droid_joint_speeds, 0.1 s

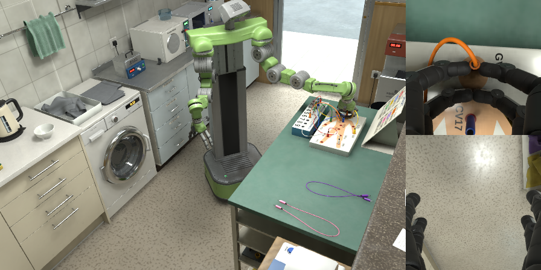R joints 26 -37 95 57 112 159 57, 397 -342 817, -2 3 -100, 87 48 0, 126, tips 18 -74 147, 18 74 147, -18 74 147, -18 -74 147. L joints 28 44 36 24 29 -138 -119, 539 552 853, -27 29 -92, 73 68 0, 7, tips 18 12 130, 18 -11 131, -18 -7 129, -18 7 129. Torso joints 580. Base. Camera 2138 -709 2111, -80 18 -57, 28 96 -9

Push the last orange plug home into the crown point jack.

[-0.01, 0.01, -0.01, -0.01, 0.00, 0.00, 0.01, 0.00, 0.000, 0.000, 0.000, 0.000, 0.000, 0.000, 0.000, 0.000, 0.000, 0.000, 0.000, 0.000, 0.25, -0.11, 0.38, -0.07, 0.69, -0.09, -0.04, 0.86, 0.000, 0.000, 0.000, 0.000, -0.012, 0.000, 0.000, 0.000, 0.000, 0.000, 0.000, 0.000, 0.000, 0.000, 0.000, 0.00]
